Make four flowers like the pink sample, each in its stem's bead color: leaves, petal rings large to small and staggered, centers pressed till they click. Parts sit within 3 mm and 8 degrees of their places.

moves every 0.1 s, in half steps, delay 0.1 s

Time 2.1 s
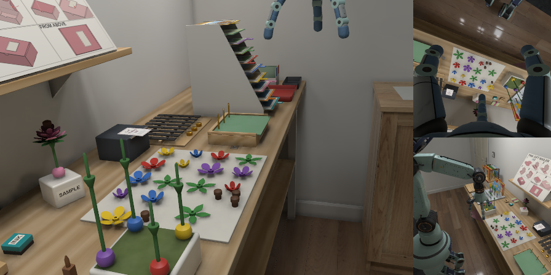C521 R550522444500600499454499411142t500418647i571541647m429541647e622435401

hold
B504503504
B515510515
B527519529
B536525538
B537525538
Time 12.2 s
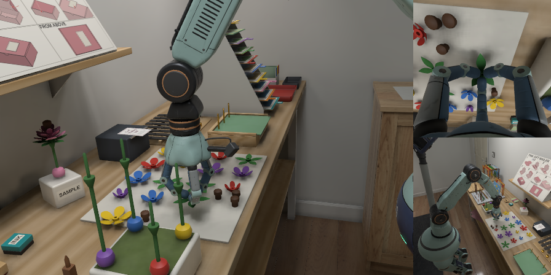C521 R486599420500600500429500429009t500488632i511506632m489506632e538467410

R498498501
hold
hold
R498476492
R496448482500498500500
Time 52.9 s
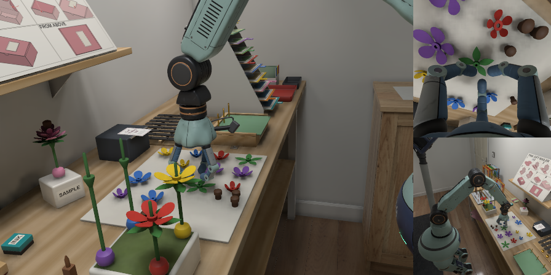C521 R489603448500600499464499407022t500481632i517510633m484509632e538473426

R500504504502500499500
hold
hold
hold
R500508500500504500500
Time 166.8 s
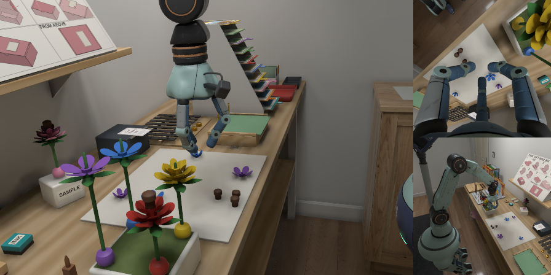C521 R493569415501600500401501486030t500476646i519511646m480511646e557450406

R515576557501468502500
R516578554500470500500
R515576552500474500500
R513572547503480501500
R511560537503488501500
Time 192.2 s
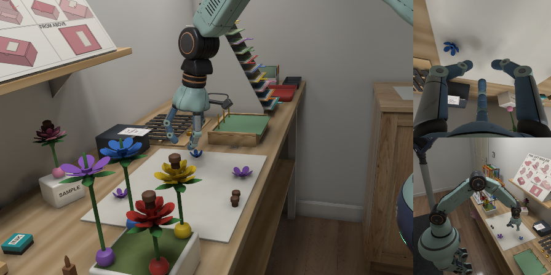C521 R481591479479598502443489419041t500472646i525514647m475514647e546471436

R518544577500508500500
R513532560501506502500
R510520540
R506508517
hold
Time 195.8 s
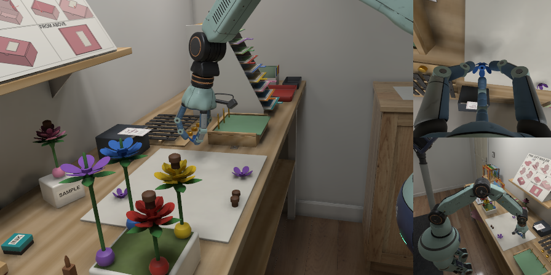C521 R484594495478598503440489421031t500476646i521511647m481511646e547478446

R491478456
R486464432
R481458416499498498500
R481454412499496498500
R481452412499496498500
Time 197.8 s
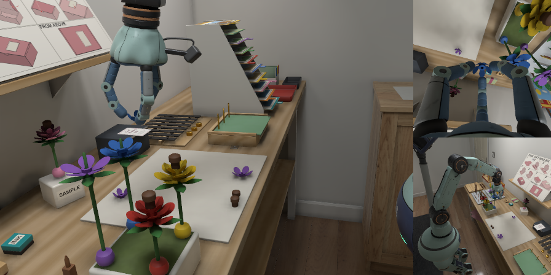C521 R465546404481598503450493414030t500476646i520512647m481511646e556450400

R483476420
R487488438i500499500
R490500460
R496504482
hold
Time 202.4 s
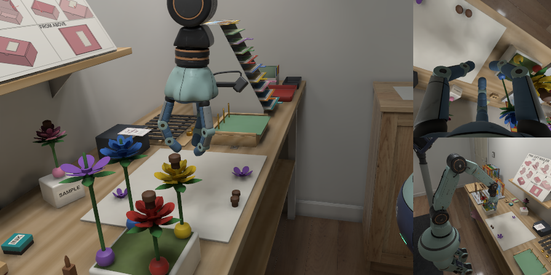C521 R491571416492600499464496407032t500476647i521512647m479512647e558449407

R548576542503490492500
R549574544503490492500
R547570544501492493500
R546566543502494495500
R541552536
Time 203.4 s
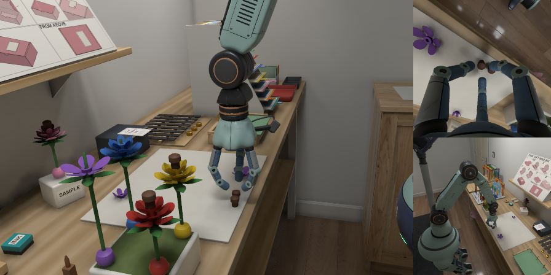C521 R510598433500600500474500404032t500476647i521512647m479512647e548459418

hold
hold
R498514501
R497526503
R499528503
R500522500
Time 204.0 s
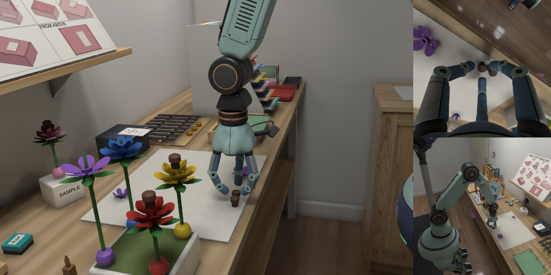C521 R510602433500600500474500404032t500476647i521512647m479512647e547461418

R500514500
hold
R500500500
Rt500505500i495498500m505497500
hold
Rt500505500i495497500m506497499
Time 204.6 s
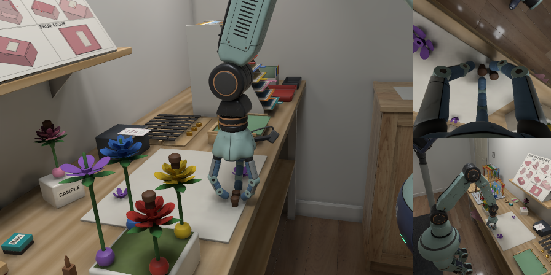C521 R510604433500600500474500404031t500477647i520511647m480512647e545463419

Rt500505500i495497500m506497499
Rt500505500i495497500m505497500
Rt500505500i495497500m504497500
Rt500501499i498499499m501499499
Rt500503498i495497497m505497497
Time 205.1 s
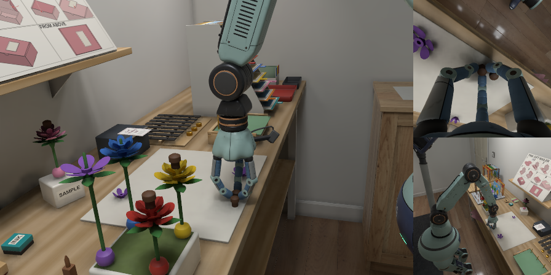C521 R510604433500600500474500404016t500484647i514508648m486508647e545463419

hold
hold
R500498500m504498498
R500490500
R500480500
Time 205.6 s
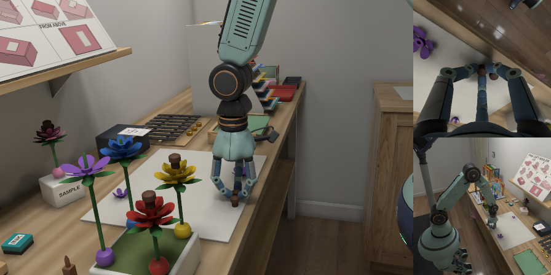C521 R510604433500600500474500404015t500484647i513508647m487508647e545462419

R500468500
R500458500
R500458500
R500466500
R500482500
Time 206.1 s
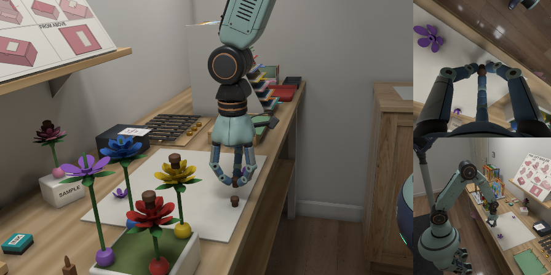C521 R510594433500600500474500404015t500484647i513508647m487508646e551456416

hold
hold
R488486488
R473470475
R458452462
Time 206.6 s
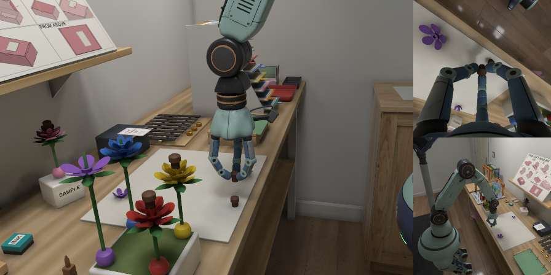C521 R508591431500600500474500404015t500484647i513508647m487508646e553454414

R450438455
R449432453
R450430455
R450430455
R450428455
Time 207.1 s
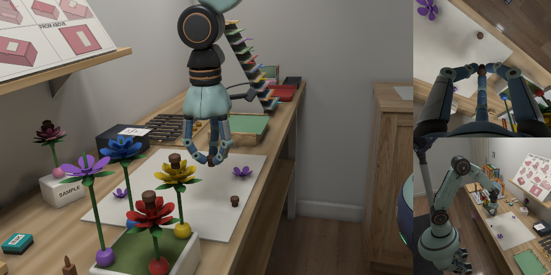C521 R495573419500600501474501404015t500484647i513508647m487508646e557450406

R450430455
R448430454
R447432452500500500500
R447436452
R443442449
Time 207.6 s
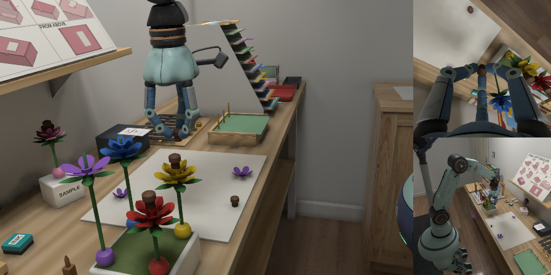C521 R482556408500600501474501404015t500484647i513508647m487508646e557449402

R440448446
R439464445
R443478447
R456492458
R472500473
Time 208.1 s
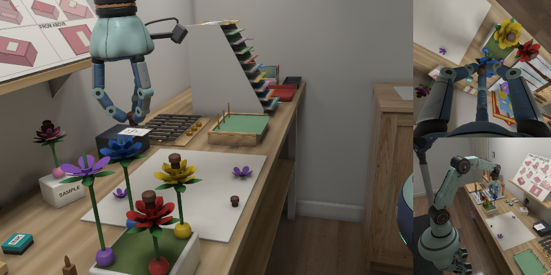C521 R465543392501600501474501403015t500484647i513508647m487508646e547456396

R486502489
hold
hold
hold
hold
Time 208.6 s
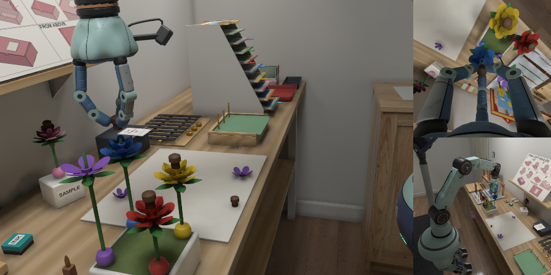C521 R462544390500600501474501403015t500484647i513508647m487508646e546457395

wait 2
R502508499
R502516499
R501518497
R500514500
R500510500
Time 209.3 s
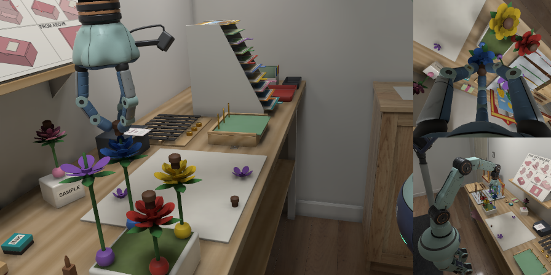C521 R463547390500600501474501403015t500484647i513508647m487508646e545458395

R500508500
R500510500
R500512500
R500508500
hold
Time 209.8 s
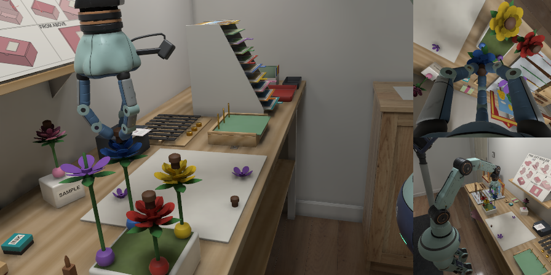C521 R463549390500600501474501403015t500484647i513507647m487508646e544458395

hold
Rt500506497i493495496m508497496
R500502500t500515492i482489488m519490488
R500504500t500525485i470482476m530483476
R500508500t500529481i465480469m535480470
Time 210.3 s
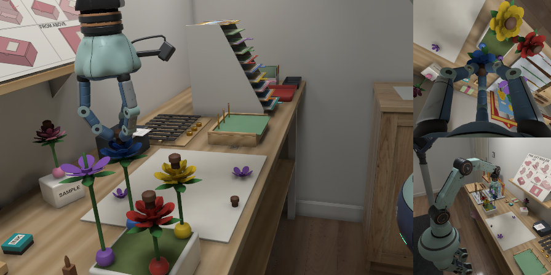C521 R463550390500600501474501403013t500485646i513507646m488507646e544458395

R500512500
R500514500m533481471
R499518498
R499524498
R499526498
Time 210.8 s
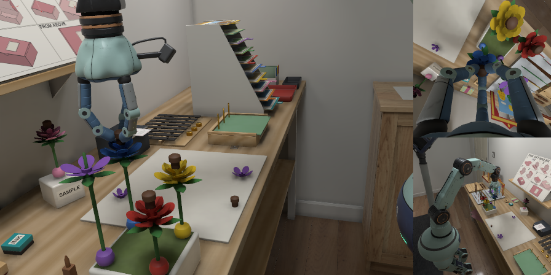C521 R463551390500600501474501403011t500486645i512507645m489507645e544459395

R499530498
R499532498
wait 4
R499520498
R499510498
R499504498
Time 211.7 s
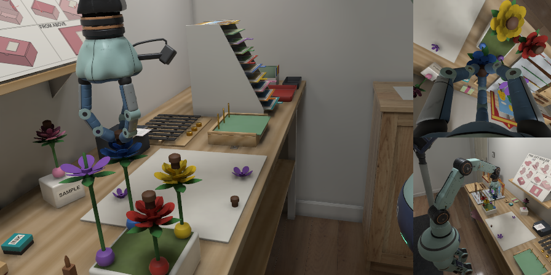C521 R463551390500600501474501403011t500486645i512507645m489507645e544459395

R499500498
R499498498
R499496498
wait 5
R501498497t500515492i480489487m519489488
R501500497t500499500i499500500m501500500
Rt500498500i502501500m499501500
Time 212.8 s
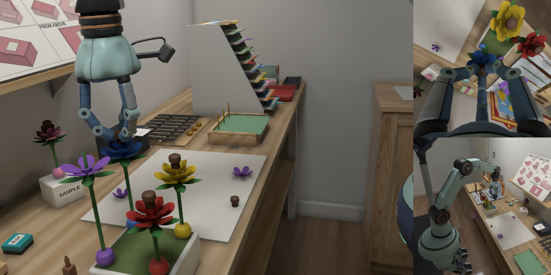C521 R463550390500600501474501403012t500485646i512506646m488507645e544458395

R500502500t500497500i503502500m497502500
Rt500497499i503502499m497502499
R500498500i502502500
R500480500t500499500i503502500
R503464503t500494501i507504501m493504501
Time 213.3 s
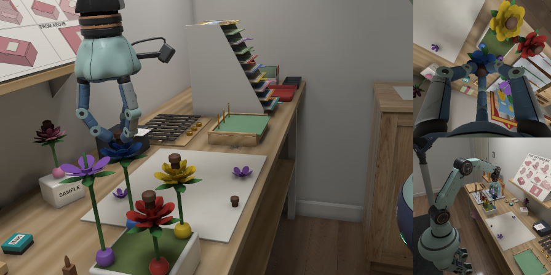C521 R463550390500600501474501403021t500480645i516509646m484509645e545458395

R517464523501500502500t500487501i513508501m487508501
R535474548t500487501m488507501
R549502568499498503500
R556530578
R557548580499496503500
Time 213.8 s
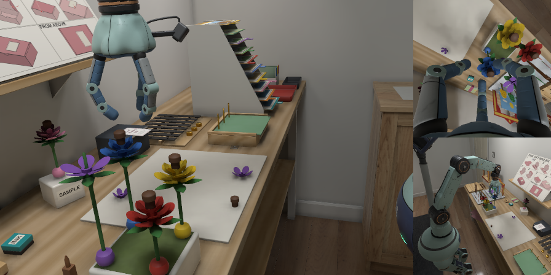C521 R471545401498600500475500403050t500467647i529516647m472516646e554451400

R556554578499496503500
R555558576500496504500
R554558574500496504500
R553560572499496503500
R552562570499496503500
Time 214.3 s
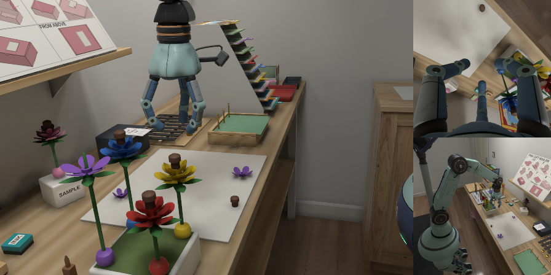C521 R485559420495600499478498403051t500466647i529517647m471517646e559448406

R553564572500496504500
R553564572498496505500
R552566570498496505500
R551568571500496504500
R550568569
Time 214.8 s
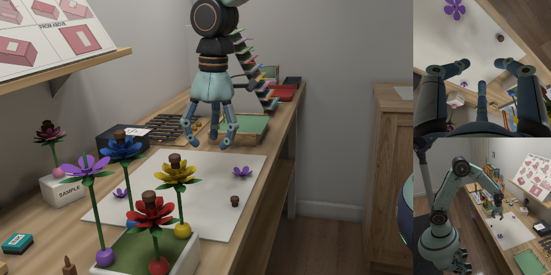C521 R500578441490599496482494402051t500466647i529517647m471517646e558452419

R549570568499498503500
R547570564499498503500
R545564559501498502500
R534550544
R519534527
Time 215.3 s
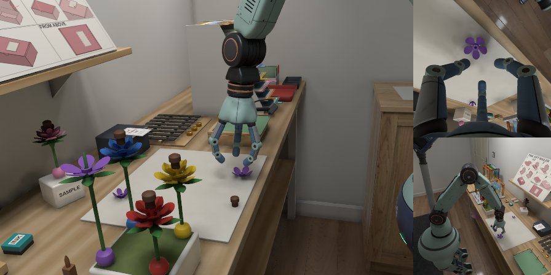C521 R513597459487599495484493402051t500466647i529517647m471517646e554461433

R508516512
hold
hold
hold
hold
R499514498
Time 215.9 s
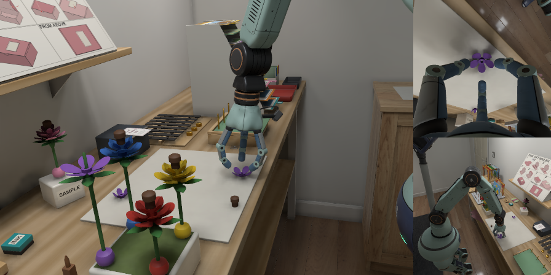C521 R515600461488599495484493402051t500466647i529517647m471517646e554462435

R497526499
R498526501
R498522501
R500512500
hold
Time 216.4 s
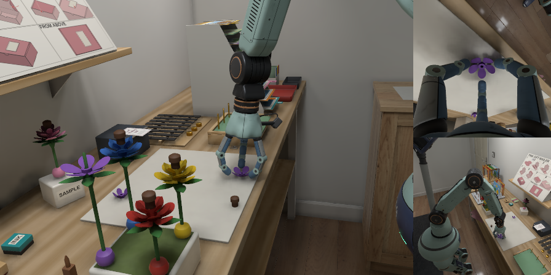C521 R514605461488599495484493402051t500466647i529517647m471517646e551466437

Rt500505500i496498500m504498500
hold
Rt500505500i496498500
Rt500505500i496498500m504498500
Rt500499500i501500500
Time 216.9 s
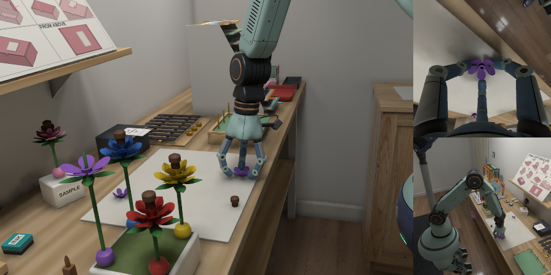C521 R514605461488599495484493402043t500471647i526515647m474515646e551466437

Rt500501500i499499500m501499500
Rt500501499i499499499
Rt500503499i498499499
hold
Ri499499500
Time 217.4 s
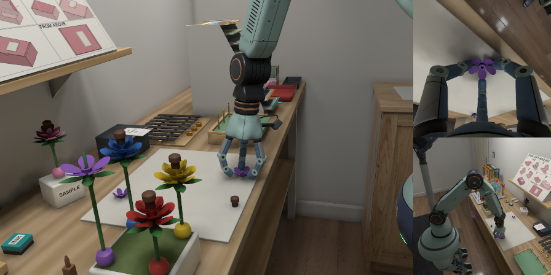C521 R514605461488599495484493402042t500472646i525515646m475514647e551466437

R500498500
R500492500
R500482500
R500468500
R500456500
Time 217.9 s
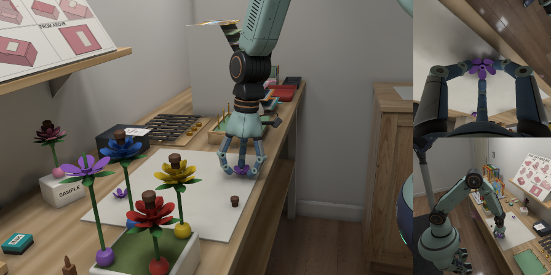C521 R514602461488599495484493402042t500472646i525515647m475515647e553463435

R500458500
R500468500
R500482500
hold
hold
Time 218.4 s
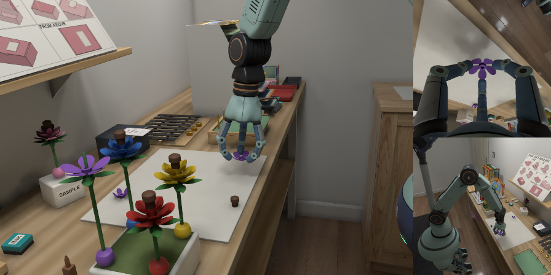C521 R514594461487599495484493402042t500472646i525515647m475515647e557459432

hold
R491486485
R478470466
R468454449500498500500
R460442437500496500500
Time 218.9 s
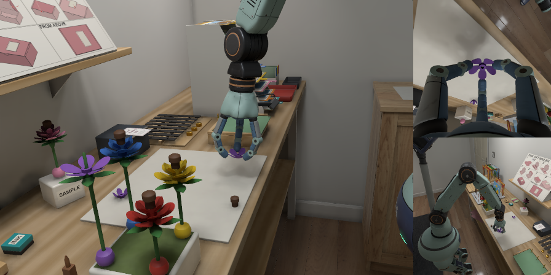C521 R510588454488599495485493401042t500472646i525515647m475515647e558455426

R456438434501494502500
R455438432500494500500
R457438432498494501500
R458438433498494501500
R456438434500492500500
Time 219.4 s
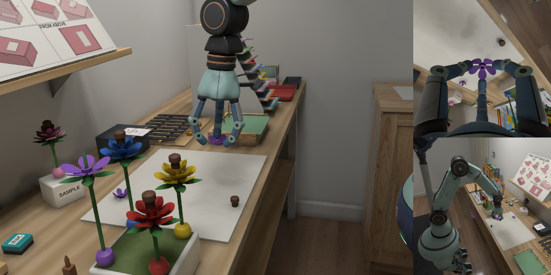C521 R498571436487599495490494401042t500472646i525515647m475515647e563448414

R455440432500492500500
R455442432500494500500
R455442431499492503500
R454444429499492503500
R454446429500492500500
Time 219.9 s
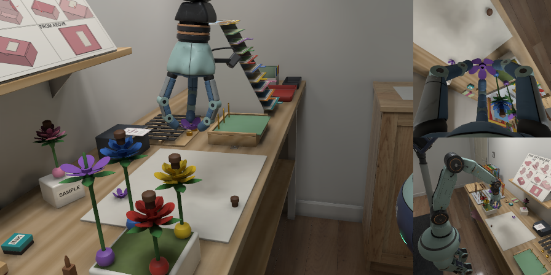C521 R487556419487599495497495400042t500472646i525515647m475515647e565445407

R453448427500492500500
R453452427498492501500
R450454426500492500500
R449460424500494500500
R448466421499494503500
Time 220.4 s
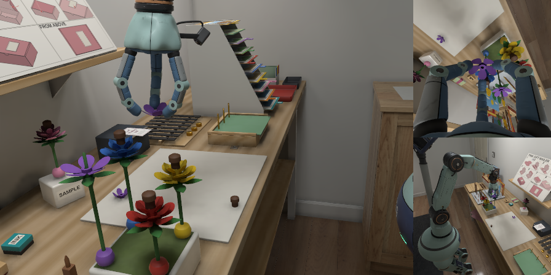C521 R473542397488599495504496400042t500472646i525515647m475515647e561447399

R447472419499494503500
R448480416500494500500
R446490417500494500500
R448502421
R453512427498498501500
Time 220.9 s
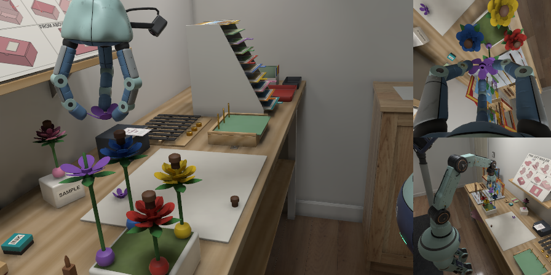C521 R458537375488599495509496400042t500472646i525515647m475515647e549454391

R466514445499498503500
R478510466
R491504485
hold
hold
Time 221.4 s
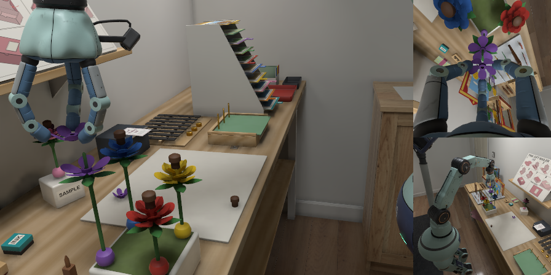C521 R453540366487599495510496401042t500472646i525515647m475515647e544459387

hold
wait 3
R505512506
R511522510
R510522508
R504516505
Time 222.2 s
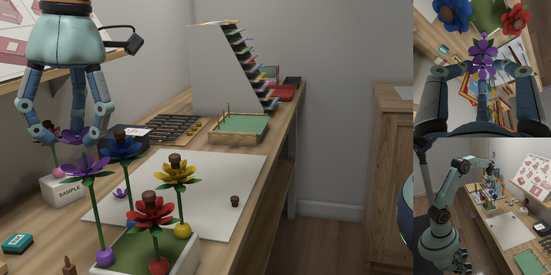C521 R454542367487599495510496401042t500472646i525515647m475515647e545458388

R501512502
R500512500
R500514500
R500516500
R500520500
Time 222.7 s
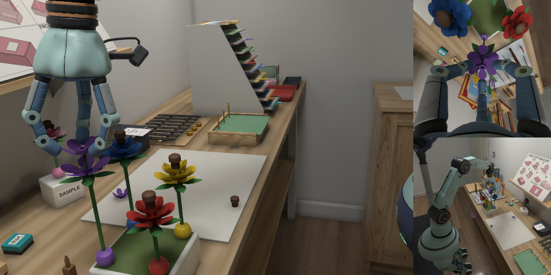C521 R454546368487599495510496401042t500472646i525515647m475515647e544459388

R500522500
R500514500
R500504500
hold
hold
Rt500501500i500499500
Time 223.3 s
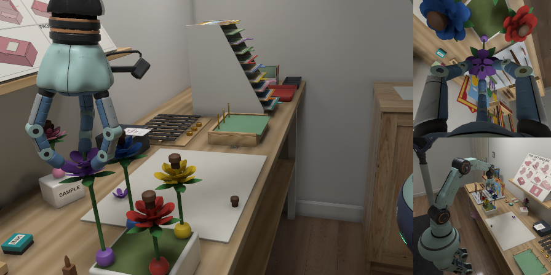C521 R454550368487599495510496401042t500472646i525515647m475515647e543460388

R500498500t500501500i499500500
R500496500t500498500i502501500m498501500
R500494500t500496500i503502500m497502500
R500486500m497502500
R500474504t500501500i499499500m501499500
R497462526t500506498i494496498m506496498
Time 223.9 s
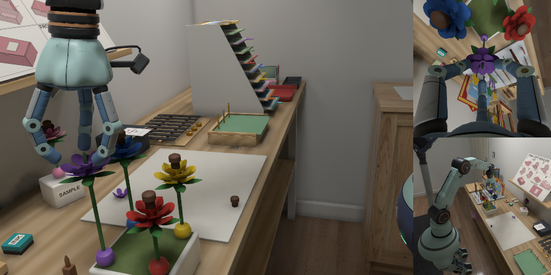C521 R454546368487599495510496401048t500469647i528517647m473516647e544459388

R491456553500502500500t500503500i497498500m502498500
R488466578499508498500t500504499i495497498m505497498
R484480598498512501500t500498501i501500501m499501501
R483504605498512501500t500499501
R484522604498514501500
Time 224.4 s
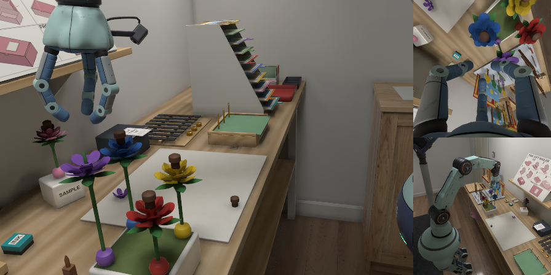C521 R451540390486599494503495400040t500472646i524514646m476514646e544458396

R484540598499516503500
R484554593499518503500
R488564587499518503500
R489572580497518503500
R489578576497518503500
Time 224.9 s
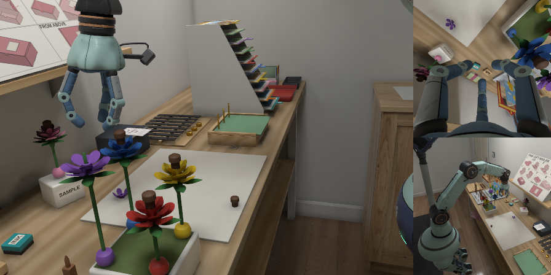C521 R447555415483598494487492401041t500472647i525514647m476514647e539465407

R488582569499518503500
R488588565499518503500
R490588560499518503500
R493592556499516503500
R493592552499514503500
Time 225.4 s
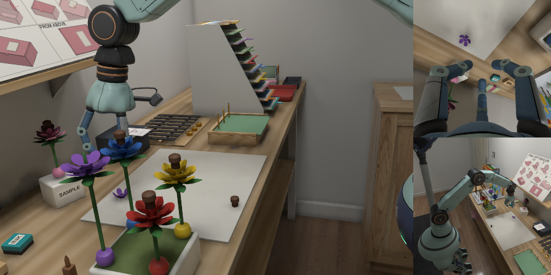C521 R444576431481598496472490405041t500472647i525514647m476514647e533475414

R491592548499510503500
R493586543499506503500
R495568533501504502500
R496542520
R499520507501502502500
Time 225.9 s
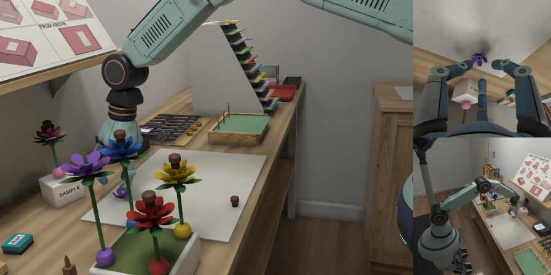C521 R442599442479598496466489407041t500472647i525514647m476514647e525491422

R501506502
hold
hold
hold
R498506501500494500500
R499512503500488500500
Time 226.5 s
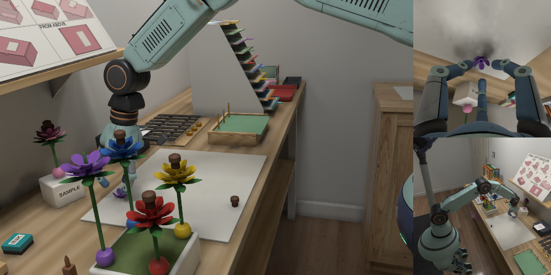C521 R442600442478598496465489407041t500472647i525514647m476514647e525492422

R500516504500488500500
R499516503500490500500
R500518500
R500518500
hold
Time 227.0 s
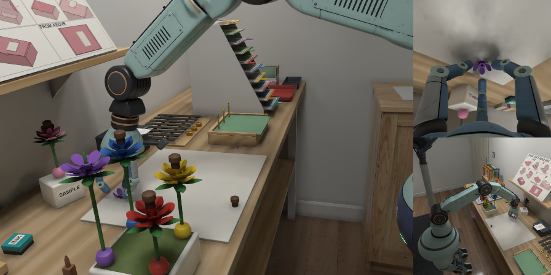C521 R442604443479598495473489404041t500472647i525514647m476514647e524495424

R500504500
Rt500506500i495497500m504497500
R500500500
Rt500506500m504497500
Rt500505500i495497500m505497500
